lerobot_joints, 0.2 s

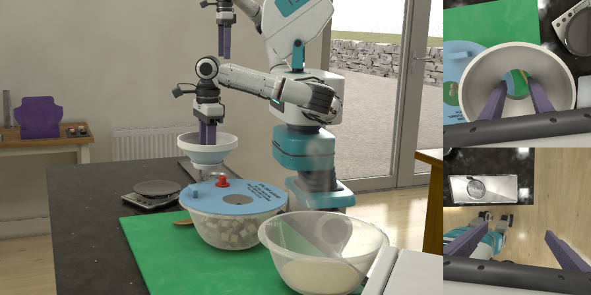R joints -7 143 51 89 149 -114 41, 300 -250 435, 0 0 -100, 0 -100 0, 128. L joints 121 66 -106 83 -78 104 27, 460 447 193, 0 -1 -100, 17 -98 1, 46. Torso joints 388. Base. Camera 653 1884 590, -16 -96 -24, -99 16 1
{"right_j1.pos": -6.7, "right_j2.pos": 142.6, "right_j3.pos": 50.5, "right_j4.pos": 88.6, "right_j5.pos": 148.8, "right_j6.pos": -114.3, "right_j7.pos": 41.0, "right_grip.pos": 100, "left_j1.pos": 121.5, "left_j2.pos": 65.8, "left_j3.pos": -105.8, "left_j4.pos": 83.3, "left_j5.pos": -78.4, "left_j6.pos": 104.0, "left_j7.pos": 27.4, "left_grip.pos": 36, "t1.pos": 387.8, "forward.pos": 0.0, "left.pos": 0.0, "turn_left.pos": 0.0}

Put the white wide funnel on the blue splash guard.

{"right_j1.pos": -6.6, "right_j2.pos": 142.6, "right_j3.pos": 50.5, "right_j4.pos": 88.6, "right_j5.pos": 148.8, "right_j6.pos": -114.3, "right_j7.pos": 41.0, "right_grip.pos": 100, "left_j1.pos": 121.6, "left_j2.pos": 66.7, "left_j3.pos": -105.8, "left_j4.pos": 83.6, "left_j5.pos": -79.1, "left_j6.pos": 104.4, "left_j7.pos": 26.7, "left_grip.pos": 40, "t1.pos": 387.8, "forward.pos": 0.0, "left.pos": 0.0, "turn_left.pos": 0.0}
